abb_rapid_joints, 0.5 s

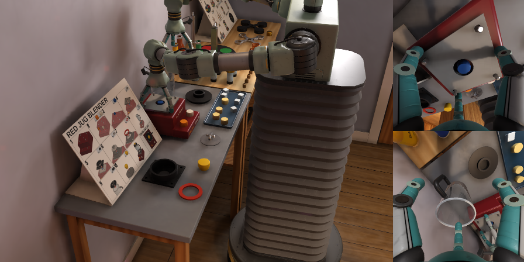R joints 95 34 -100 71 -115 101 70, 605 -260 230, 0 0 -100, -42 91 0, 138, tips 0 -77 147, 67 39 147, -67 39 147. L joints 80 7 -95 58 -124 96 -71, 597 34 117, -1 0 -100, -6 -100 0, 142, tips 0 80 147, 69 -40 147, -68 -39 147. Torso joints 465. Base. Camera 57 1598 1084, 19 -81 -56, -97 -23 0
T_ROB_R: MoveAbsJ [95.2,34.4,-100.4,71.3,-115.0,101.3,69.8], vmax, fine, tool0;
T_ROB_R: g_MoveTo 137.7;
T_ROB_R: Set_thumb [0.0,-76.8,146.7];
T_ROB_R: Set_index [66.6,38.6,146.7];
T_ROB_R: Set_middle [-66.5,38.6,146.7];
T_ROB_L: MoveAbsJ [80.5,7.1,-94.7,58.2,-123.6,95.9,-70.9], vmax, fine, tool0;
T_ROB_L: g_MoveTo 142.1;
T_ROB_L: Set_thumb [0.0,80.0,147.0];
T_ROB_L: Set_index [68.6,-39.7,147.2];
T_ROB_L: Set_middle [-68.1,-39.3,147.0];
Set_torso [465.4];
Set_base [0.0,0.0,0.0];

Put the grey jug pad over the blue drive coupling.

T_ROB_R: g_MoveTo 138.0;
T_ROB_R: Set_thumb [0.0,-76.7,146.8];
T_ROB_R: Set_index [66.8,38.8,146.5];
T_ROB_R: Set_middle [-66.8,38.8,146.6];
T_ROB_L: MoveAbsJ [80.2,7.1,-94.8,58.0,-123.7,95.5,-70.8], vmax, fine, tool0;
T_ROB_L: Set_thumb [0.0,84.2,145.8];
T_ROB_L: Set_index [72.3,-41.5,145.6];
T_ROB_L: Set_middle [-71.7,-41.1,146.0];
Set_base [0.1,0.0,0.0];
